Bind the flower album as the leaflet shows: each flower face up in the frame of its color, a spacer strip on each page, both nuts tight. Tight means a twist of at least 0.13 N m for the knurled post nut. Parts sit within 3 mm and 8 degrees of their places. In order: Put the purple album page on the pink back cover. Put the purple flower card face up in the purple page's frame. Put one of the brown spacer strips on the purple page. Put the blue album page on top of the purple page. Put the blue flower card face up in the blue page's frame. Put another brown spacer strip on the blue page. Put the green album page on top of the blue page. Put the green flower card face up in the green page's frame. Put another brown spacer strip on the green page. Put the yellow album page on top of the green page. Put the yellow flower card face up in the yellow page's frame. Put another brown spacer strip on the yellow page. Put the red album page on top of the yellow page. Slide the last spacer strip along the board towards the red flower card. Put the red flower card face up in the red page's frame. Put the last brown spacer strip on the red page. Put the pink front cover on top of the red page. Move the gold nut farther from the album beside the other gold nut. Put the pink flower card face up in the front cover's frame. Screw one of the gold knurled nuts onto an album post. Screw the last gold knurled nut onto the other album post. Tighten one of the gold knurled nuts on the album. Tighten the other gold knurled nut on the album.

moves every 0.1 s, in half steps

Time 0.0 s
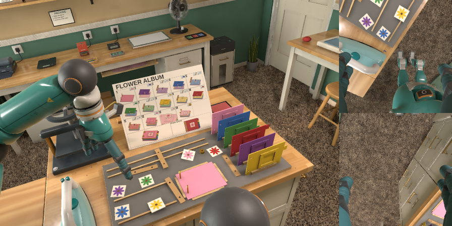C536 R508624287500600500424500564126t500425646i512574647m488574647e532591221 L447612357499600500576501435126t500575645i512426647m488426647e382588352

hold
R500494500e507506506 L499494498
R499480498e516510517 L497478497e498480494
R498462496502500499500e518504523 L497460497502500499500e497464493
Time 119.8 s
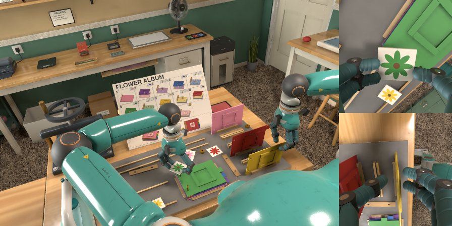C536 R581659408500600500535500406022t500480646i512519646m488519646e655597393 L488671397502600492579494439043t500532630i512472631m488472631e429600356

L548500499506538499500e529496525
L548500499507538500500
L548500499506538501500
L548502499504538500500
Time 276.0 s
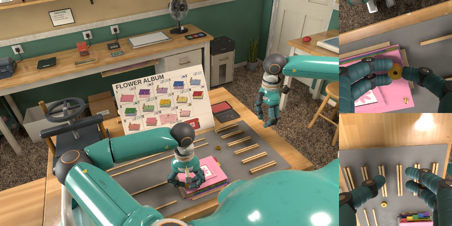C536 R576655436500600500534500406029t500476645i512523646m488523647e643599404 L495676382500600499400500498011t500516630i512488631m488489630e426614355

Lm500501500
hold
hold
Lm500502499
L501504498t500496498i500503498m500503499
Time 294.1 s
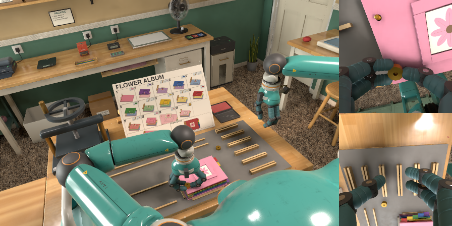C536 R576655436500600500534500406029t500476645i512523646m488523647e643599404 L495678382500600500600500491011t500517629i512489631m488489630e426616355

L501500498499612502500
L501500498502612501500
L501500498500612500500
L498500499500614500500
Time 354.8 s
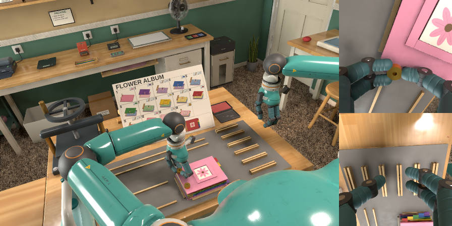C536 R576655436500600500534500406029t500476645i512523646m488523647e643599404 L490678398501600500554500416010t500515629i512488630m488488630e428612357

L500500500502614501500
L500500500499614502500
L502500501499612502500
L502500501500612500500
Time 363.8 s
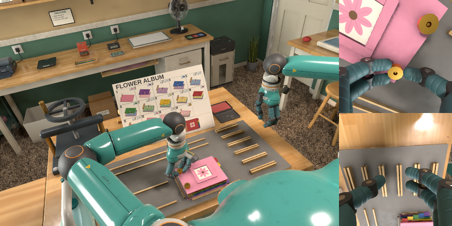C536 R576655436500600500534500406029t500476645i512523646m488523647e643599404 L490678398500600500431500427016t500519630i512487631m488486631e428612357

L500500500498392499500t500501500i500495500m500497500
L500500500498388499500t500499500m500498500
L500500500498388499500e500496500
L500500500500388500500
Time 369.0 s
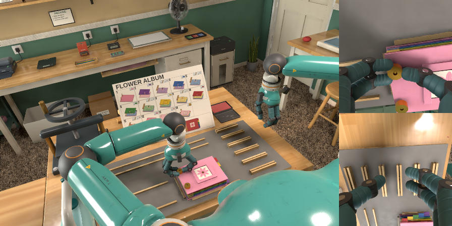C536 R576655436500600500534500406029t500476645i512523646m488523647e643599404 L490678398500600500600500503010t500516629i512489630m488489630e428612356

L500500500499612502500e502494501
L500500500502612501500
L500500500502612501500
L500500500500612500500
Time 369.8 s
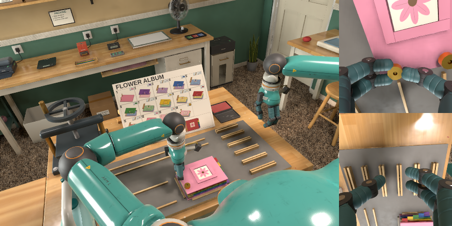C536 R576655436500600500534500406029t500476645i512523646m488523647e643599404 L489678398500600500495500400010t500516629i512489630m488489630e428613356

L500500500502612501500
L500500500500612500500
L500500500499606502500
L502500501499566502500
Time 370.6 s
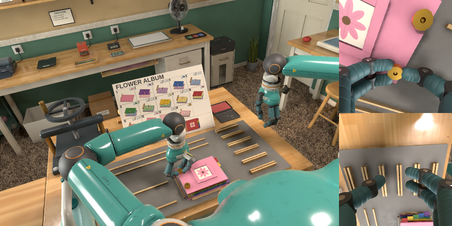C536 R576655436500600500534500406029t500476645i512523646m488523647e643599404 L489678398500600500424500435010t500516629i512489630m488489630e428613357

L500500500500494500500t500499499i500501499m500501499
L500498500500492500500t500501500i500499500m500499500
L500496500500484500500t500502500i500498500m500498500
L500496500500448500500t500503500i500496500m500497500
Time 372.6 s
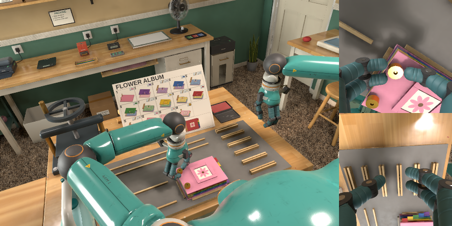C536 R576655436500600500534500406029t500476645i512523646m488523647e643599404 L489678398500600501565499576021t500520629i512482630m488482631e428611356

L500500500498388499500
L500500500498388499500e502494501
L500500500500388500500
L500500500500386500500
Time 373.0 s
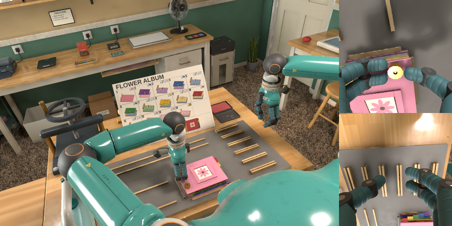C536 R576655436500600500534500406029t500476645i512523646m488523647e643599404 L489678398500600500478500598021t500520629i512482630m488482631e428610357

L501500498500388500500
L500500500499388497500
L500500500499388497500e500494500
L500500500498388499500
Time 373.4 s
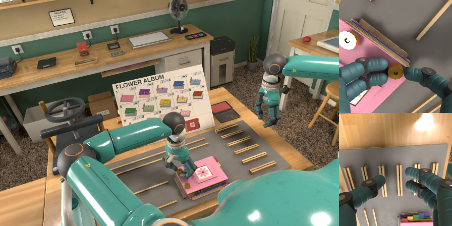C536 R576655436500600500534500406029t500476645i512523646m488523647e643599404 L489678398500600500413500549021t500520629i512482630m488482631e428610356

L500498500500388500500
L500500500500388500500
L500500500498396499500
L500500500498434499500
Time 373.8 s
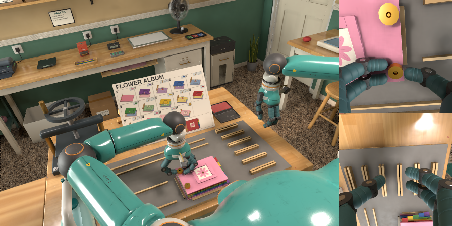C536 R576655436500600500534500406029t500476645i512523646m488523647e643599404 L490678398500600500403500475021t500520629i512482630m488482631e428610357

L500500500500474500500
hold
hold
L500502500500504500500t500495500i500504500m500504500
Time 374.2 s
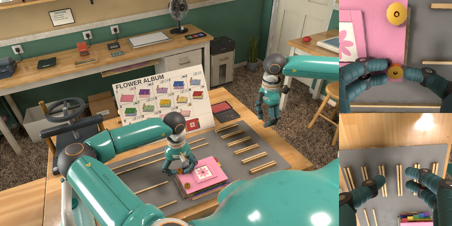C536 R576655436500600500534500406029t500476645i512523646m488523647e643599404 L490678398500600500405500470021t500520629i512482630m488482631e428610357

L500502500500506500500t500494500i500505500m500505500
L500502500500508500500m500505500
L502502501500516500500t500501500i500505500m500505500
L502502501500552500500i500505500m500501500
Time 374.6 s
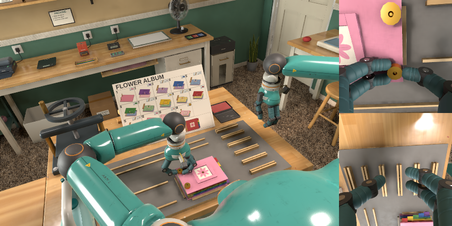C536 R576655436500600500534500406029t500476645i512523646m488523647e643599404 L489678398500600500402500482013t500518630i512487631m488487631e428610357

L502500501500590500500t500500499i500500499
L500500500502608501500t500495498i500500499m500502499e501496498
L500500500502612501500t500492496i500503498m500505497
L500500500502614501500t500491495i500506497m500507496
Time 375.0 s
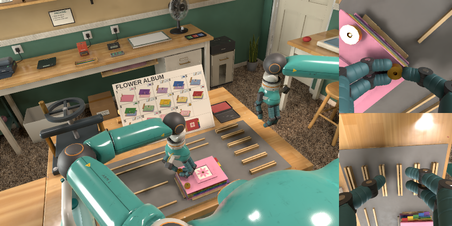C536 R576655436500600500534500406029t500476645i512523646m488523647e643599404 L489678399500600500418500557011t500516629i512488630m488488630e428610356

L501500498499614502500
L501498498499612502500t500491496i500506497m500507497
L502498501502612501500
L500500500502612501500e500496500
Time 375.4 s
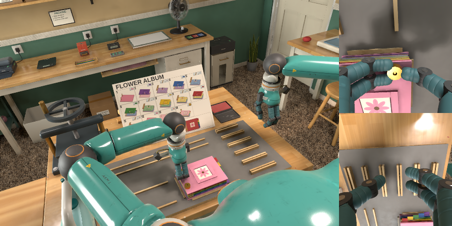C536 R576655436500600500534500406029t500476645i512523646m488523647e643599404 L489678399500600500487500599010t500515629i512489630m488489630e428611357

L501500498500612500500
L501500498500612500500
L501500498502612501500
L500500500502614501500
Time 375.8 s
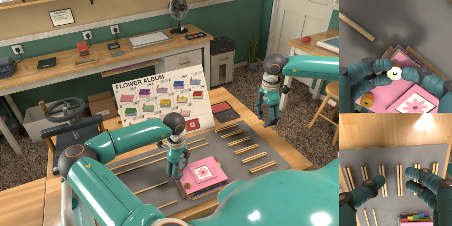C536 R576655436500600500534500406029t500476645i512523646m488523647e643599404 L490679399500600500565500576010t500515629i512489630m488489630e428611357

L500500500501614503500
L500500500502612501500
L498500499500612500500e498494499
L498500499500612500500
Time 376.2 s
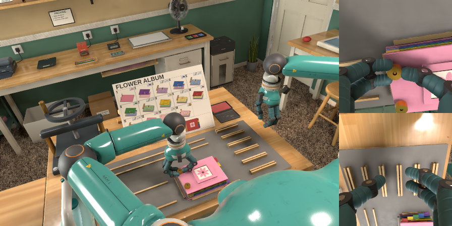C536 R576655436500600500534500406029t500476645i512523646m488523647e643599404 L490679398500600500600500503010t500515629i512489630m488489630e428611357

L500500500502612501500
L500500500502612501500
L500500500500612500500
L499500502499612502500
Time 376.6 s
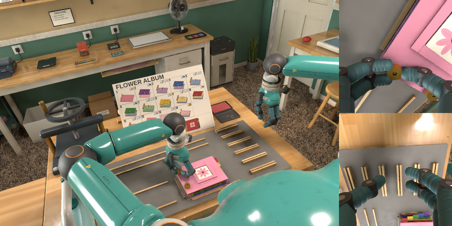C536 R576655436500600500534500406029t500476645i512523646m488523647e643599404 L490679398500600500577500436010t500515629i512489630m488489630e428612357

L499500502502612501500
L499500502502614501500e500496500
L500500500500614500500t500495497i500504498m500504498
L500500500500612500500
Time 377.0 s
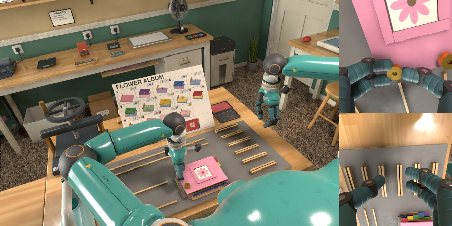C536 R576655436500600500534500406029t500476645i512523646m488523647e643599404 L490679398500600500494500400010t500515629i512488630m488489630e428612357

L500500500500612500500
L500500500502612501500t500494497
L502500501502606501500
L502500501499568502500
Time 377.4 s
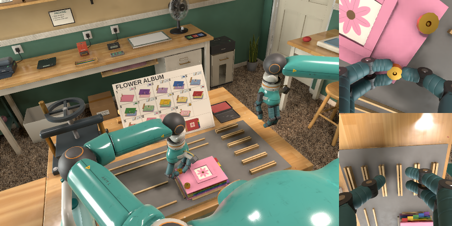C536 R576655436500600500534500406029t500476645i512523646m488523647e643599404 L489679399500600500426501433010t500516629i512488630m488489630e428613356

Li500505498
L501500498500504500500t500493496i500506497m500505498
L500500500500500500500t500492496i500507497m500506498
hold
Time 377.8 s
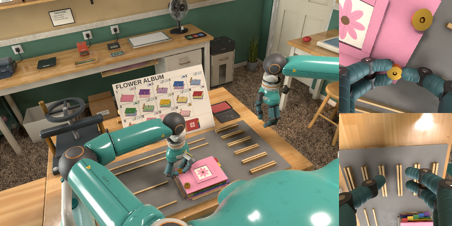C536 R576655436500600500534500406029t500476645i512523646m488523647e643599404 L489679399500600500423500436010t500516629i512488630m488489630e428613357

hold
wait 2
L500500500500498500500t500493496i500506497m500505498
L500498500500494500500t500497499i500503499m500502499
L501496498500492500500t500501500i500499500m500499500
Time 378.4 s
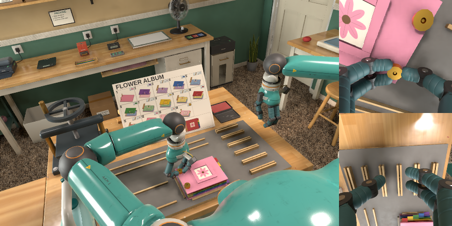C536 R576655436500600500534500406029t500476645i512523646m488523647e643599404 L489679399500600500425500434010t500516629i512488630m488489631e428613357

L501494498500486500500t500502500i500498500m500498500
L501496498500456500500t500503500i500497500m500497500
L501498498500422500500t500504500i500496500m500496500
L500500500500404500500t500503499m500497499
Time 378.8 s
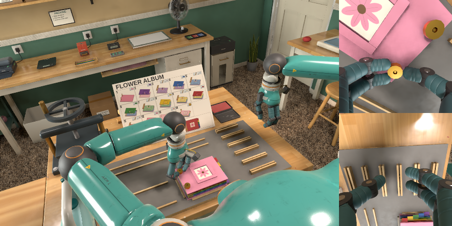C536 R576655436500600500534500406029t500476645i512523646m488523647e643599404 L490678398500600500443500418016t500519630i512486630m488486631e428612357

L500500500500400500500t500501500i500497500m500496500
L500500500500400500500m500497500
L500500500501402498500t500499500e500494500
L500500500501402498500i500499500
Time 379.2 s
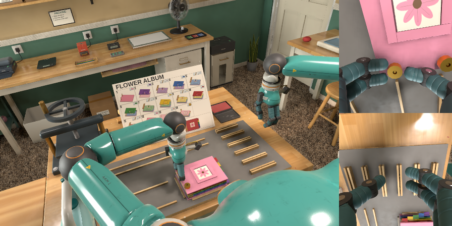C536 R576655436500600500534500406029t500476645i512523646m488523647e643599404 L490678398500600500521500402021t500520630i512482630m488482631e428612357

L500500500498402499500
L500500500498400499500
L500500500500400500500
L500500500500402500500
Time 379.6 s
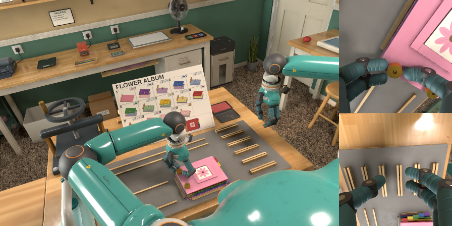C536 R576655436500600500534500406029t500476645i512523646m488523647e643599404 L490678398500600500581500442021t500520629i512482631m488482631e428612357

L500500500501402498500
L500500500501400498500e500494500
L500500500500400500500
L500500500498400499500
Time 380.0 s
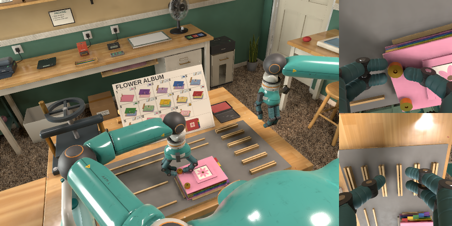C536 R576655436500600500534500406029t500476645i512523646m488523647e643599404 L490678398500600500599500512021t500520629i512482631m488481631e428612357

L500500500500408500500
L500500500500442500500
L500502500
hold
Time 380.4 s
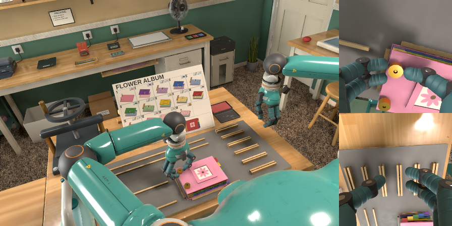C536 R576655436500600500534500406029t500476645i512523646m488523647e643599404 L490678398500600500585500553021t500520629i512482631m488481631e428612357

L500502500500500500500
L500500500
hold
Lt500496500i500504500m500505500
Lt500495500i500505500
Lt500495500i500505500m500505500
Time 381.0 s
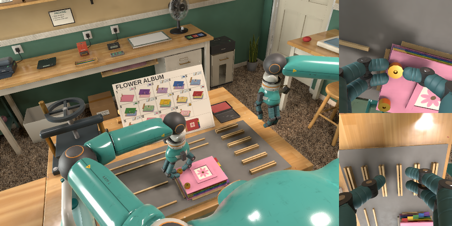C536 R576655436500600500534500406029t500476645i512523646m488523647e643599404 L490678398500600500585500553016t500518630i512484631m488485631e428612357

Lt500501500i500505500m500505500
Li500501500m500505500
Lt500500499m500501499
Lt500494497i500503498m500503498
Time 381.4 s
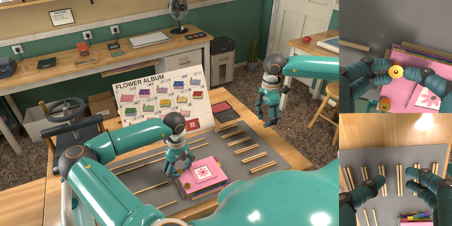C536 R576655436500600500534500406029t500476645i512523646m488523647e643599404 L489678398500600500585500553015t500519630i512487631m488488631e428612357

Lt500489494i500507496m500506496
L500500500500502500500t500492496i500506497m500505497
L500500500500516500500t500492497
L500500500500532500500t500492496i500507496m500506496
L500500500500538500500t500491496i500509496m500507496
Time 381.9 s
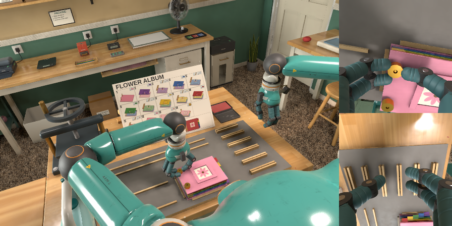C536 R576655436500600500534500406029t500476645i512523646m488523647e643599404 L490678398500600500591500543012t500516629i512486631m488489630e428612357

L499500502500540500500t500491495
L499500502500540500500t500489495i500511495m500507497
L499500502500540500500t500488494i500513494m500507496
L501500503500540500500t500488493i500514493
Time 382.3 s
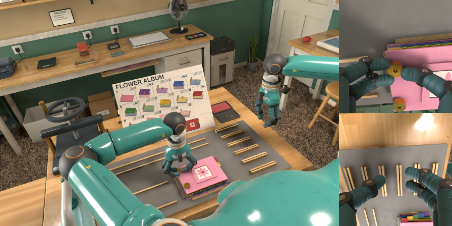C536 R576655436500600500534500406029t500476645i512523646m488523647e643599404 L490678398500600500599500515010t500515629i512485632m488492630e428612357

L501502503500538500500i500514492
L499500502501528498500t500489494
L498500503501520498500
L498500503500514500500
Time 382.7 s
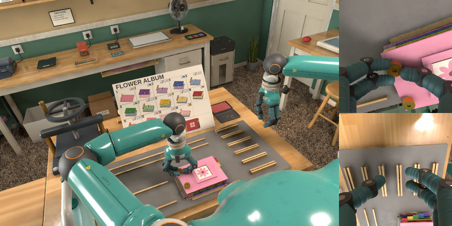C536 R576655436500600500534500406029t500476645i512523646m488523647e643599404 L490678398500600500600500493009t500515629i512486631m488492629e428613357

L498500503502514501500
L500500504502514501500m500504498e503492499
L500500504500512500500
L500500504500512500500
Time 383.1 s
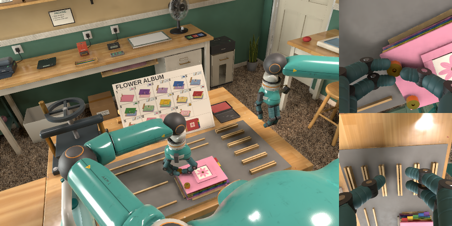C536 R576654436500600500534500406029t500476645i512523646m488523647e643599404 L490678398500600500599500483008t500515629i512486631m488493629e428612357

L500500504500514500500
L500500504500514500500
L500500504500514500500i500514492m500502499
L500500504500514500500
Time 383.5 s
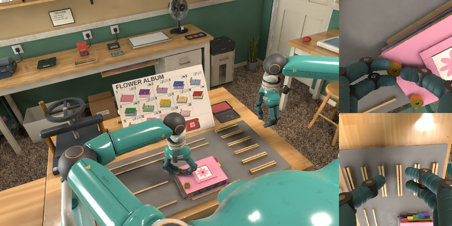C536 R576655436500600500534500406029t500476645i512523646m488523647e643599404 L490678398500600500597500475008t500515629i512486631m488494629e428612356

L500500504500512500500
L500500504500512500500
L500500504500514500500i500515491m500500499
L501500506500514500500
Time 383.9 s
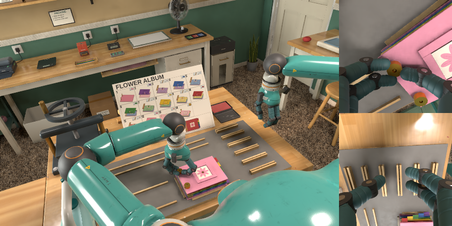C536 R576655436500600500534500406029t500476645i512523646m488523647e643599404 L489678398500600500594500466007t500515629i512485631m488495629e428612356

L501500506502514501500
L502498504502514501500m500499501
L500500500500500500500
Lt500487493i500518490m500500501
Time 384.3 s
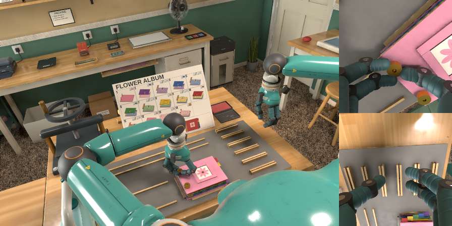C536 R576655436500600500534500406029t500476645i512523646m488523647e643599404 L489678398500600500591500459007t500515629i512485631m488495629e428612356

hold
hold
hold
L501502503500504500500
L501502503499516502500
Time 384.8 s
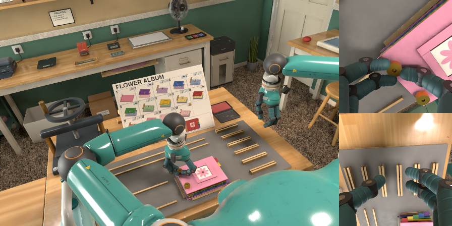C536 R576655436500600500534500406029t500476645i512523646m488523647e643599404 L489678398500600500591500459007t500514629i512485631m488495629e428612356

L501502503501526503500
L501502503502522501500
L499500502500510500500
hold
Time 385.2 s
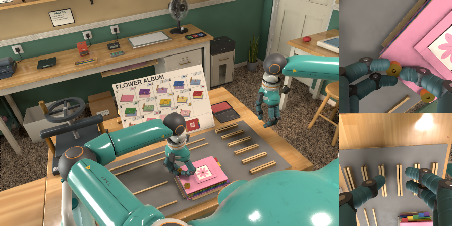C536 R576655436500600500534500406029t500476645i512523646m488523647e643599404 L490678398500600500585500448006t500514629i512485631m488496629e428612356

hold
L501500503500498500500t500494496i500510495
L501500503500494500500t500501500i500501500
L500498504500492500500t500502500i500499500m500498500
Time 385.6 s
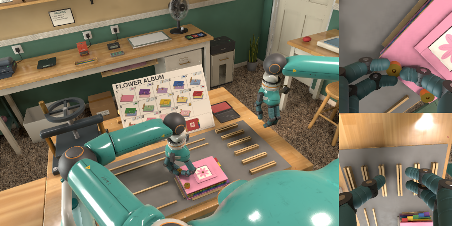C536 R576655436500600500534500406029t500476645i512523646m488523647e643599404 L489678398500600500586500449006t500514629i512485631m488496629e428612356

L501498506500486500500t500503500i500498500m500497500
L501498506500456500500t500503500i500497500m500495500
L501498506500426500500t500505501i500495500m500488501
L501498506500410500500t500503500i500496499m500485501
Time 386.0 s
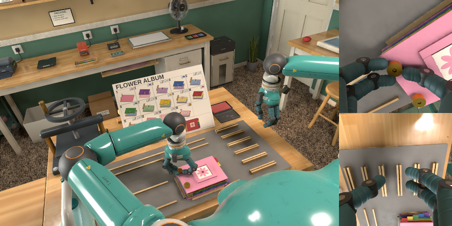C536 R576655436500600500534500406029t500476645i512523646m488523647e643599404 L489678398500600500597500478015t500518630i512481631m488492629e428612357

L500500504500404500500i500500499m500485501
L499502502500404500500m500491501
L500500500501412498500i500502500m500499501e500494500
L500500500501446498500
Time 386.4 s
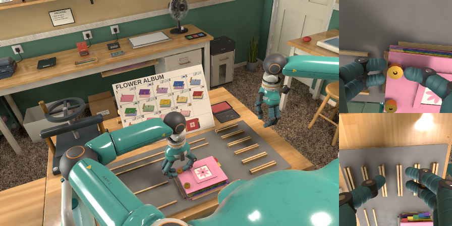C536 R576655436500600500534500406029t500476645i512523646m488523647e643599404 L490678399500600500593500538024t500520629i512480631m488478630e428612357

L500502500500480500500m500503500
Lm500502500
hold
hold
L499498497
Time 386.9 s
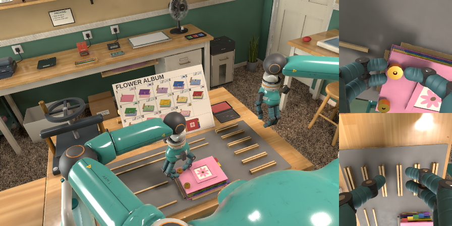C536 R576655436500600500534500406029t500476645i512523646m488523647e643599404 L490678399500600500585500553022t500520629i512481631m488481630e428612357

L499498494
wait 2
Lt500499500
hold
Lt500496500i500504500m500504500
Lt500501500i500505500m500505500
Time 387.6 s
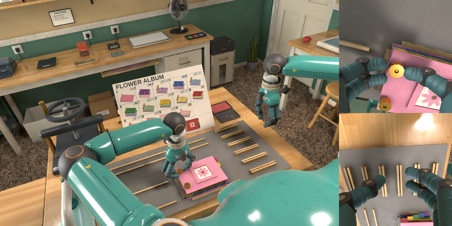C536 R576655436500600500534500406029t500476645i512523646m488523647e643599404 L489678398500600500585500552020t500519630i512482631m488482631e428612356

Lt500501500i500505500m500505500
Li500505500m500505500
Li500505500m500505500
Li500505500m500505500
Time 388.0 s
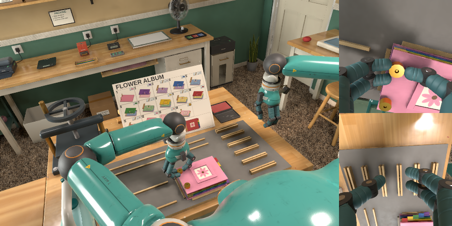C536 R576655436500600500534500406029t500476645i512523646m488523647e643599404 L489678398500600500585500552016t500520630i512488631m488488631e428612356

Li500500499m500505500
Li500499499m500505500
Lt500498500i500501499m500501500
Lt500493498i500506498m500502498
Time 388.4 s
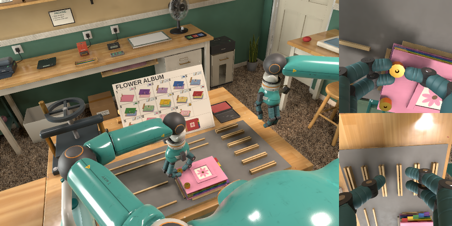C536 R576655436500600500534500406029t500476645i512523646m488523647e643599404 L489678398500600500585500552013t500520630i512488631m488492631e428612356

Lt500491496i500508497m500505496
Lt500490495i500508496m500506496
L501500503500504500500i500509495
L499500502500516500500t500490495i500511495m500506497
